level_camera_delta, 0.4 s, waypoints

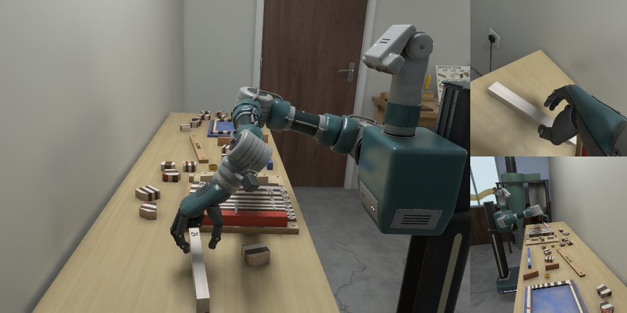R -61 435 719, 1 100 0, -99 1 -17, 38, tips 15 21 124, 24 74 125, 7 74 125, -10 40 66, -22 40 59. Base. Camera 1316, 1 32 95, 100 -3 0

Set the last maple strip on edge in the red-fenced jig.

R500503500499500501500t500500500i500501500m500501500l500500500 B500500500
